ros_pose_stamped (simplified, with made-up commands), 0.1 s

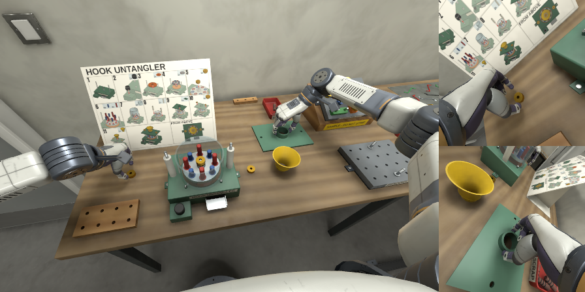R 592 -360 26, 0 0 -100, 1 100 0, 29, tips 15 16 124, 16 76 125, 6 44 71, -10 40 63, -21 39 57. L 503 221 41, 0 0 -100, -99 15 0, 24, tips 15 -19 124, 15 -74 126, 6 -44 74, -10 -41 66, -22 -39 60. Base. Head -10 49. Camera 127 -15 524, 65 -12 -75, -18 -98 0
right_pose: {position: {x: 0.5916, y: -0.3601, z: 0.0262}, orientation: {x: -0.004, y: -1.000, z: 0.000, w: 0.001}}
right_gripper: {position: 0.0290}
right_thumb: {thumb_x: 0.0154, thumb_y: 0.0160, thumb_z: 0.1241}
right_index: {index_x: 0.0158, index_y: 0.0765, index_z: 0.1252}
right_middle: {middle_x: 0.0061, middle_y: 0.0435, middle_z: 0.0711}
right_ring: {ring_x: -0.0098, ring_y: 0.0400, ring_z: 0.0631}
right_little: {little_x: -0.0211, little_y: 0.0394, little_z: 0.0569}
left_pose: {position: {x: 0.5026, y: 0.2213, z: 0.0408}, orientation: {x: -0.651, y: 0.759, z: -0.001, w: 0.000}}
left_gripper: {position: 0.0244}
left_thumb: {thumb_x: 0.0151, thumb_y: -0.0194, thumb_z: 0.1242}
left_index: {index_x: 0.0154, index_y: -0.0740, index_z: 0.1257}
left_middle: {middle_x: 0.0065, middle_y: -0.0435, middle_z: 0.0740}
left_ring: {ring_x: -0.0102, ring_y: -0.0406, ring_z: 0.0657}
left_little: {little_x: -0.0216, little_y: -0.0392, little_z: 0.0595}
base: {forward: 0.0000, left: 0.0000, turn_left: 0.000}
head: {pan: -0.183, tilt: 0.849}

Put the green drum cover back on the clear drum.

right_pose: {position: {x: 0.5896, y: -0.3547, z: 0.0652}, orientation: {x: -0.004, y: -1.000, z: -0.001, w: 0.000}}
right_gripper: {position: 0.0144}
right_thumb: {thumb_x: 0.0171, thumb_y: 0.0476, thumb_z: 0.1161}
right_index: {index_x: 0.0188, index_y: 0.0444, index_z: 0.1161}
right_middle: {middle_x: 0.0061, middle_y: 0.0435, middle_z: 0.0687}
right_ring: {ring_x: -0.0099, ring_y: 0.0400, ring_z: 0.0607}
right_little: {little_x: -0.0203, little_y: 0.0404, little_z: 0.0555}
left_pose: {position: {x: 0.5023, y: 0.2215, z: 0.0410}, orientation: {x: -0.651, y: 0.759, z: -0.002, w: 0.000}}
left_gripper: {position: 0.0243}
left_thumb: {thumb_x: 0.0153, thumb_y: -0.0192, thumb_z: 0.1242}
left_index: {index_x: 0.0154, index_y: -0.0741, index_z: 0.1258}
left_middle: {middle_x: 0.0065, middle_y: -0.0436, middle_z: 0.0742}
left_ring: {ring_x: -0.0102, ring_y: -0.0411, ring_z: 0.0651}
left_little: {little_x: -0.0208, little_y: -0.0393, little_z: 0.0589}
base: {forward: 0.0000, left: 0.0001, turn_left: 0.000}
head: {pan: -0.185, tilt: 0.849}
